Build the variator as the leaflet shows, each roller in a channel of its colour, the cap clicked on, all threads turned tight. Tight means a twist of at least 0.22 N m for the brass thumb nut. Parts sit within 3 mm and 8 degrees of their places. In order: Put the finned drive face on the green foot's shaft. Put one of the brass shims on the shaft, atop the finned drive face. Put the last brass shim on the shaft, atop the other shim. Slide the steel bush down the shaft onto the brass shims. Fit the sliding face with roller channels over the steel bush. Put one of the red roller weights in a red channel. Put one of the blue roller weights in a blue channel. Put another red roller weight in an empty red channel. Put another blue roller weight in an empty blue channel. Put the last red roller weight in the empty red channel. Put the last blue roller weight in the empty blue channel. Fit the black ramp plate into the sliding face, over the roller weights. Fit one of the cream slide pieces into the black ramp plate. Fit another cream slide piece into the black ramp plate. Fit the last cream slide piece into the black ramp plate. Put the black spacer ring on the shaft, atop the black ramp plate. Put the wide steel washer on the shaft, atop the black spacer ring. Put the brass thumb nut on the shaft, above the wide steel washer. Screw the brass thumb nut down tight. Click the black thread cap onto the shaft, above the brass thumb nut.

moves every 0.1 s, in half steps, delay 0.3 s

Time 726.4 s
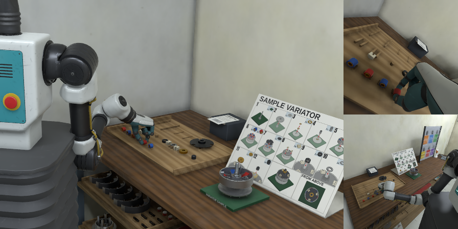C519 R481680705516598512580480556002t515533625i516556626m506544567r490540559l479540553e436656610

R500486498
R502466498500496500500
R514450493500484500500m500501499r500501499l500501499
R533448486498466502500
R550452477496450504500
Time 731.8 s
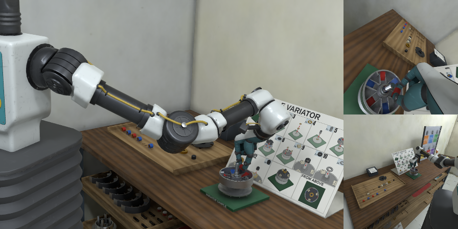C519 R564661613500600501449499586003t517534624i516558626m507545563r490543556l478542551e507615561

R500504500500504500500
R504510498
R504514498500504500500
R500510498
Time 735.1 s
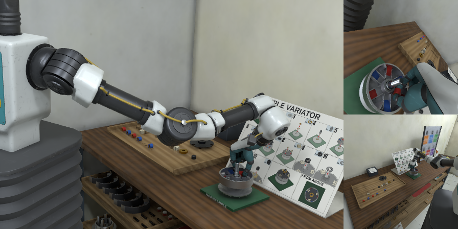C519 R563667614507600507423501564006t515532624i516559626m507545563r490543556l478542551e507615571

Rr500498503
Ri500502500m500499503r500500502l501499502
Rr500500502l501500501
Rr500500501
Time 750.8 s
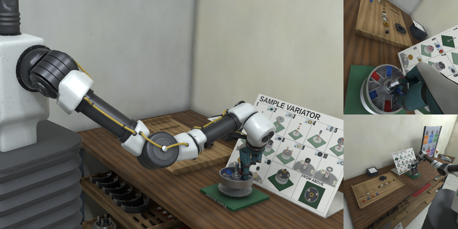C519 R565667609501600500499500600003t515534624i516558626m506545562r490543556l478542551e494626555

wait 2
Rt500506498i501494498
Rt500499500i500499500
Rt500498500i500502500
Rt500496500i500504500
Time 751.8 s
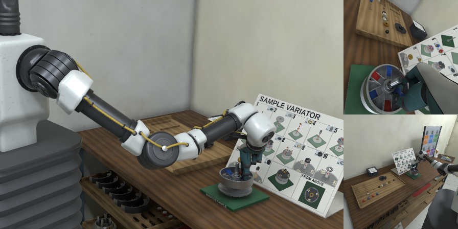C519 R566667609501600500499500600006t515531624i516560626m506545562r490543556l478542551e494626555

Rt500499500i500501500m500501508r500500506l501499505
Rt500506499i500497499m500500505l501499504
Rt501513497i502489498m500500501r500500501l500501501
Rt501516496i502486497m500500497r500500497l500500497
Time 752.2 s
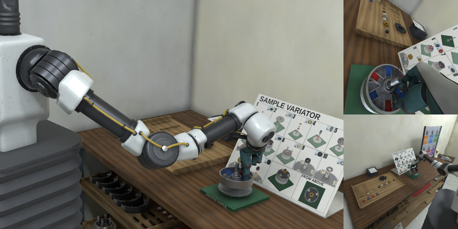C519 R566667609501600500500500600011t515528624i515566625m506543568r490541561l478540555e494626555

Rt501513496i502488496m500500497l501500497
Rt500503499i500497499m500500497r500500497l501501498
Rt500497501i500503501m500500497r500500497l501501498
Rm500500497l500500498
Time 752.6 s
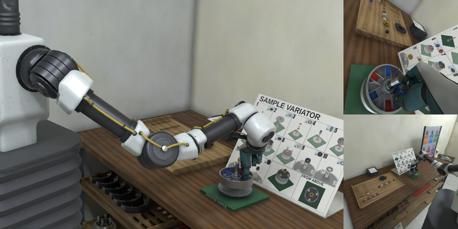C519 R566667609501600500499500600001t516536623i516560624m507543571r490541563l479540557e494626555

Rt500501500i500500501m500501498r500501498l500501498
R496482500t500499500i499500500m500501500r500501500l500500501
R496458500t500496501i499502501m500500504r500499504l500499503
R494428502500504498500r500499504l500499503
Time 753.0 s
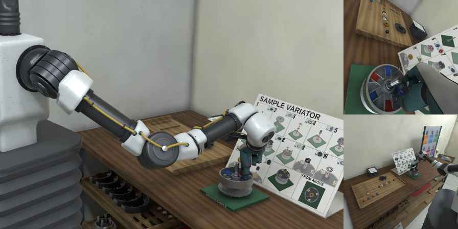C519 R566667609501600500499500600004t515533624i516562625m507543567r490540560l479540554e494626555

R491404507502510500500i500501500
R483412517504526500500t500496500i500503499m499500502r500500502l500500502
R472442528506546500500m499500502r500500502
R463486540506562498500t500497500i500503500m500500502r500500502l500500502
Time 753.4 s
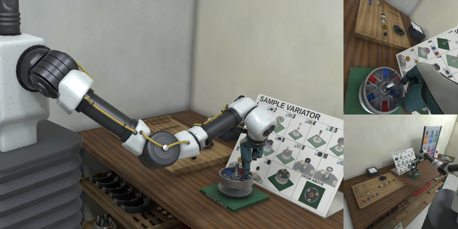C519 R565661609502600500500500600008t515531624i515564626m507543570r490540562l479539556e495625554

R459510545508570499500m500500502r500500502
R457524549508572497500m500500502
R457528549508572497500
R459528547508574495500
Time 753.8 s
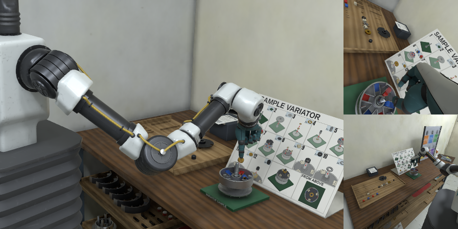C519 R561649614503600502527497596013t515527624i515567625m506543572r490540565l478539558e492629549

R459528547509574493500
R459528547505574492500
R457528549503574492500
R457530549503574492500
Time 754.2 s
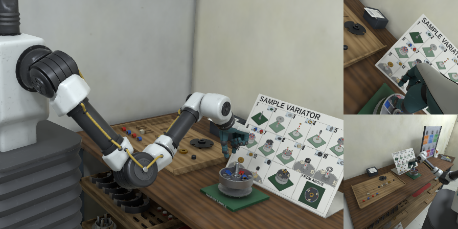C519 R553656624508599507574490566014t515526624i515568625m506543574r490540566l478539559e473646562

R457530549501572492500
R463524546501564492500
R470518536498552494500
R480512523498534496500
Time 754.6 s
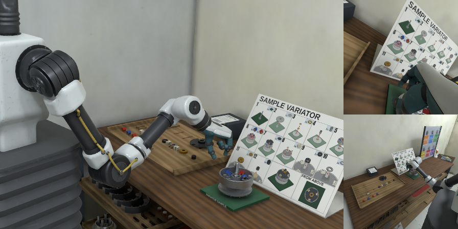C519 R546661632515599505595485528014t515526624i515568625m506543574r490540566l478539559e458651579

R489504511
hold
hold
hold
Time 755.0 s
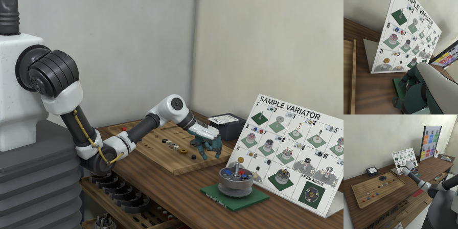C519 R540665639519598499598480493014t515526624i515568625m506543574r490540566l478539559e449648593

hold
hold
R498496502
hold
hold
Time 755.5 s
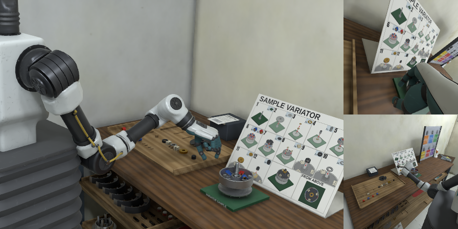C519 R540665639520598498598480491014t515526624i515568625m506543574r490540566l478539559e448648593

hold
B500500502
B500500511
B500500523
B500500535
B500500546
B500500556
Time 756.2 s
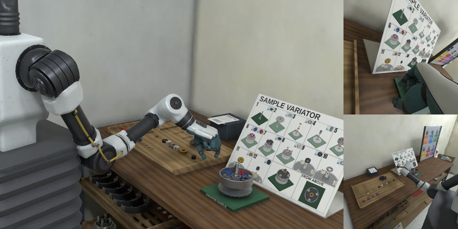C519 R539665643520598499598480493014t515526624i515568625m506543574r490540566l478539559e448648595

B500500565
B500500571
B500500575
B500500578
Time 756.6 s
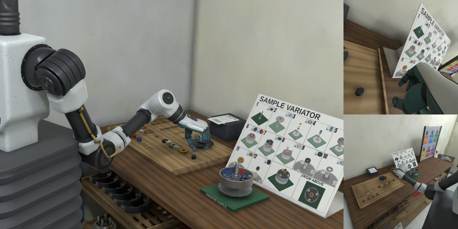C519 R531665660520598501598480505014t515526624i515568625m506543574r490540566l478539559e446648601

B500500577
B500500577
B500500574
B500500567
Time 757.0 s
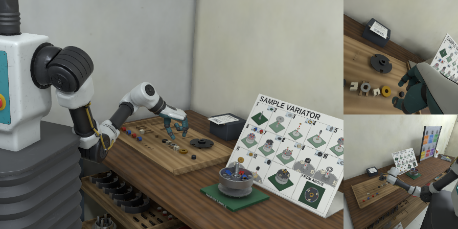C519 R511665689519598505594480527014t515526624i515568625m506543574r490540566l478539559e441648613

B500500559
B500500550
B500500540
B500500528
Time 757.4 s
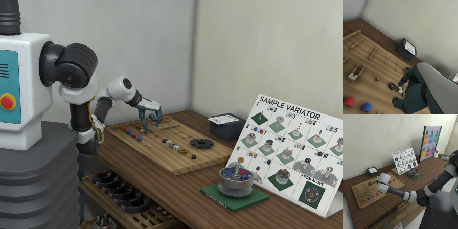C519 R485665712517598509586480546014t515526624i515568625m506543574r490540566l478539559e434648623

B500500516
hold
hold
hold
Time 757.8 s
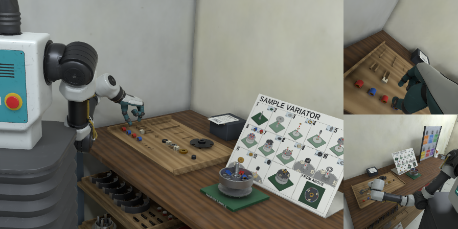C519 R469665723516598511580480557014t515526624i515568625m506543574r490540566l478539559e429648628

hold
hold
R504512496500502500500
R511526493500504500500
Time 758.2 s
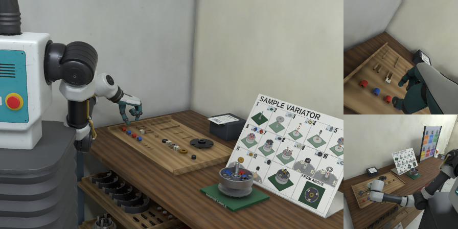C519 R467665723516598512579480558014t515526624i515568625m506543574r490540566l478539559e429648628

R509522493
hold
R498496498
R498496498
hold
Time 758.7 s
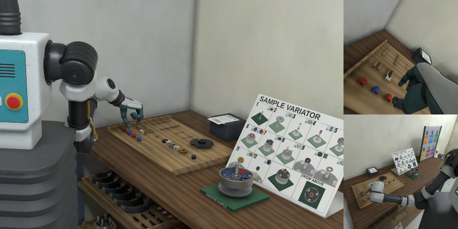C519 R469669722516598511580481556014t515526624i515568625m506543574r490540566l478539559e430649627

R498506498
R500524500
R500540500
R500546498
R498536498t500506500i500496500
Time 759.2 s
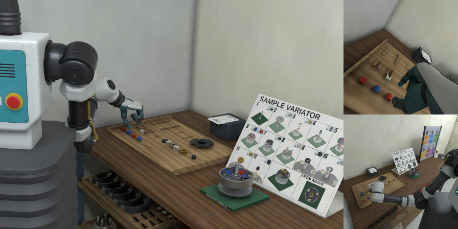C519 R469672722516598511580480556014t515526624i515568625m506543574r490540566l478539559e430649626

R498522498
R498508498i500495500
Rt500505500i500495500
Rt500504500i500495500
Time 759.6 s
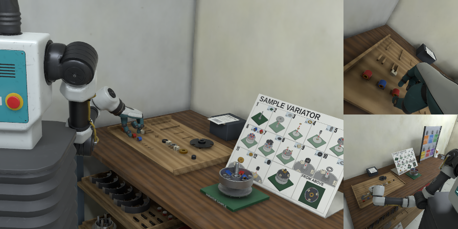C519 R469679723516598511580480556009t515530625i516565625m506543574r490540566l478539559e431650625

Rt500505500i500495500
Rt500502499i500498499
Rt500506498i501494498m500500499r500500499
R498496500t501510496i502490496m500500497r500500497l501500497
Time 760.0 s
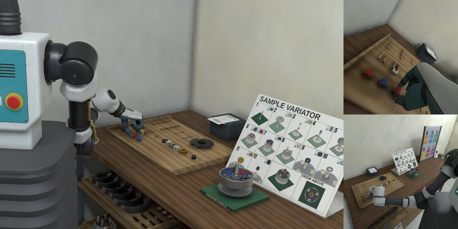C519 R470680722516598511580480556003t515534625i515561626m506543574r490540566l478539559e431650624

Rt501512496i502489496
Rm500500497r500500497
Ri501490497m500500497r500500497l500500498
Rm500500497l500500498
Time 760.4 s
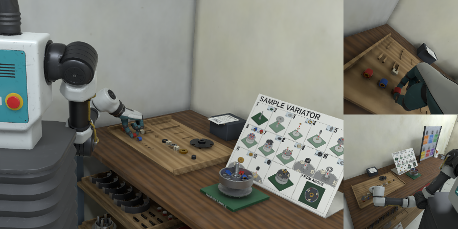C519 R470680723516598511580480556002t515535624i516559625m506544572r491540564l479539557e431650625

Rm500500497r500500497l500501498
hold
Rm500500497r499500497l500501498
hold
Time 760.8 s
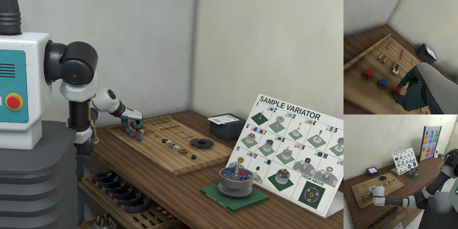C519 R470680723516598511580480556002t515535624i516559625m506544568r491540560l479540554e431650625

R498492498m500500497r500501498l500501498
R502474494500498500500
R515452491500494500500m500501498
R544436477498488504500m500501498r499501499
R574430465493482508500
R593430456491476509500
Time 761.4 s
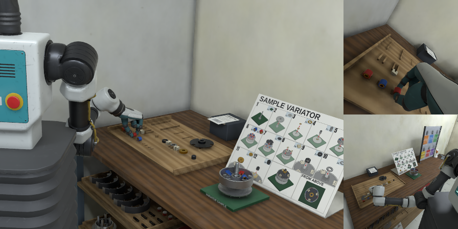C519 R470679722516598511580480556002t515535624i516559625m506544565r490541557l478541552e431650625

R599434452491474509500r500502499l500500499
R599436452491474509500
R599434452491474507500
R597434454489474507500
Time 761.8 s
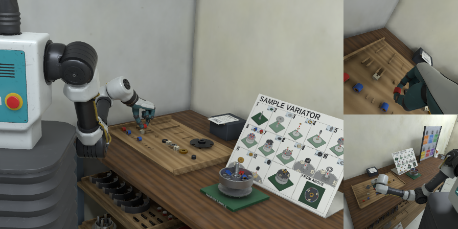C519 R482666717511599510574486566002t515535624i516559625m507545563r490541556l478542551e444651623

R591438456489474507500
R575448463491478507500
R554460472494484506500
R527476484
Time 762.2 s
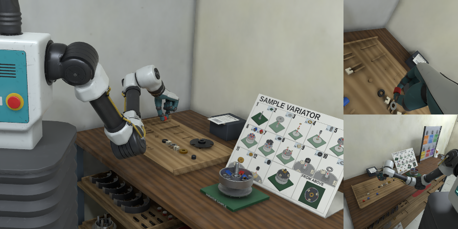C519 R505653707504600504560495580002t515535624i516559625m507545563r490543556l478542551e482641613

hold
hold
R498498500500500500500
hold
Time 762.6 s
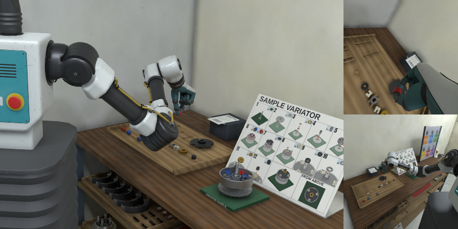C519 R515647702501600500552500585002t515535624i516559625m507545563r490543556l478542551e495632608

hold
B500500497
B500500489
B500500476
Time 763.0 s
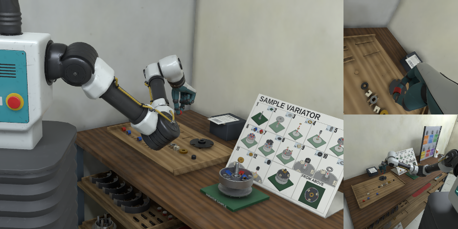C519 R515647702500600500552500585002t515535624i516559625m507545563r490543556l478542551e496632608

B500500462
B500500451
B500500442
B500500433
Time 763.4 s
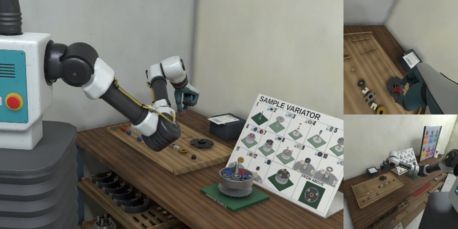C519 R519647698500600500555500583002t515535624i516559625m507545563r490543556l478542551e497632604

B500500428
B500500424
B500500424
B500500424
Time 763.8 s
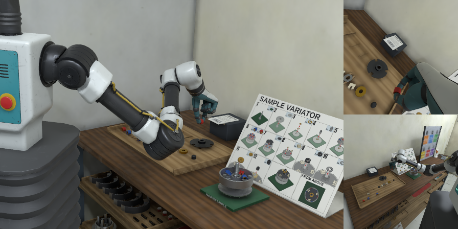C519 R536647675500600500568500573002t515535624i516559625m507545563r490543556l478542551e498632586

B500500428
B500500436
R498496502 B500500444
B500500455
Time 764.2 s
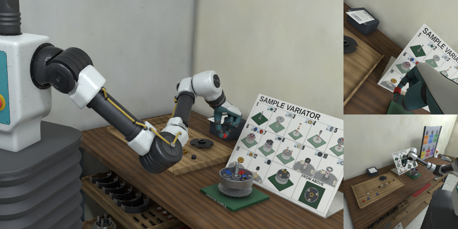C519 R553647640500600500583500556002t515535624i516559625m507545563r490543556l478542551e496632562

B500500466
B500500479
hold
hold
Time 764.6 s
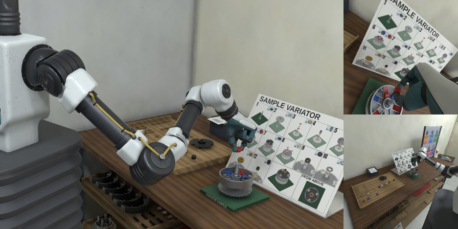C519 R560647612500600500591500541002t515535624i516559625m507545563r490543556l478542551e491632545

R498502500 B500500500
R499524490500502500500
R499550482500504500500
R499568482
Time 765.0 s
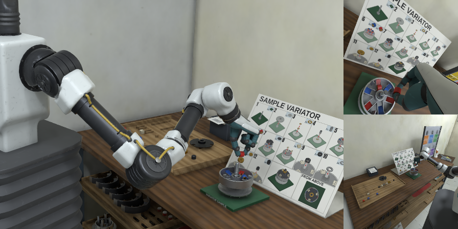C519 R561647606500600500593500537002t515535624i516559625m507545563r490543556l478542551e489632541

R499570492
R498546498
R496518502
hold
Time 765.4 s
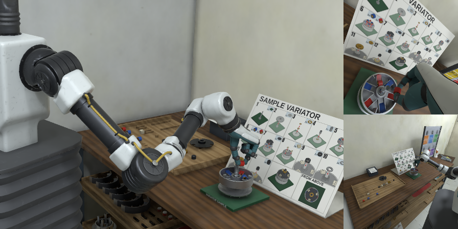C519 R561655603500600500593500536002t515535624i516559625m507545563r490543556l478542551e487634538

hold
R498496500
R500500500500498500500
R502506500500494500500
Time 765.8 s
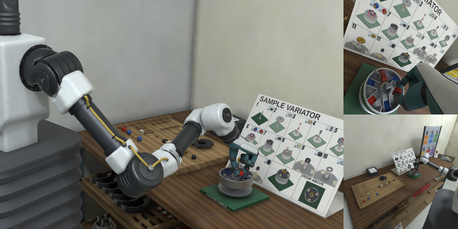C519 R561662603500600500593500536002t515535624i516559625m507545563r490543556l478542551e484636538

R500512500500494500500
R500512502
R498510502
R498508502
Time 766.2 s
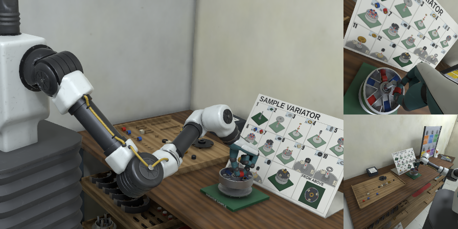C519 R561663603500600500593500538002t515535624i516559625m507545563r490543556l478542551e484636537

R498506500500498500500
R498506500500494500500
R500504502500486500500
R502502502500476498500
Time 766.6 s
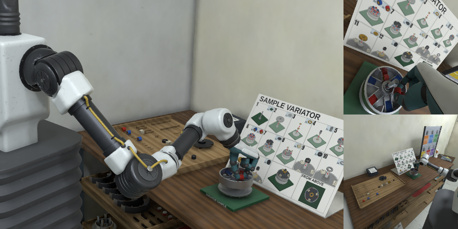C519 R562666603500600500592500538002t515535624i516559625m507545563r490543556l478542551e483637538

R504502504498468498500
R506502506498462498500
R507502509498456498500
R507500509498452498500
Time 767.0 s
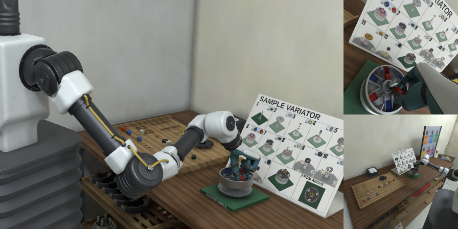C519 R562667603501600500587500549002t515535624i516559625m507545563r490543556l478542551e484636536

R505498508500460500500
R502496506500478500500
R498496502
hold
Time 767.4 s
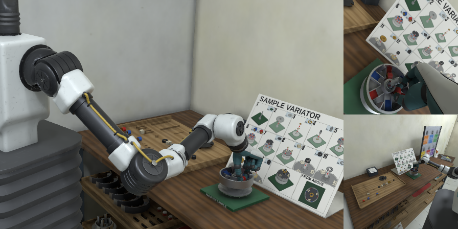C519 R564668604502600499567500575002t515535624i516559625m507545563r490543556l478542551e488631534

Rt503511497
hold
Rt501508498i501492498
Rt499503499i500497499
